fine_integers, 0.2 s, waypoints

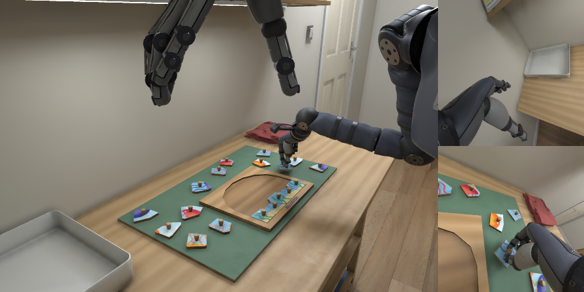R 191 -613 43, 0 0 -100, 13 -99 0, 2, tips 15 34 125, 16 57 126, 7 44 71, -10 40 64, -21 39 57. L 507 138 483, 0 0 -100, -100 0 0, 96, tips 15 12 123, 21 -106 124, 4 -106 125, -13 -107 122, -28 -104 102. Base. Camera 549 435 543, -10 -92 -37, -99 12 -1
19141,-61269,4266,31326,2103,-45,175,1498,3369,12454,1586,5726,12557,664,4363,7125,-970,3996,6369,-2120,3913,5718,50697,13769,48295,22211,-22209,-16,9600,1511,1202,12308,2105,-10568,12422,400,-10623,12529,-1251,-10687,12155,-2812,-10440,10220,0,0,0

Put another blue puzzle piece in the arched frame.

19273,-60935,6054,31204,3468,-45,0,1598,3969,12354,1686,5126,12457,664,4363,6825,-976,4039,6158,-2120,4013,5518,50669,13774,48314,22213,-22210,-8,9600,1511,1202,12308,2105,-10568,12422,400,-10623,12529,-1251,-10687,12155,-2812,-10440,10220,17,-6,2
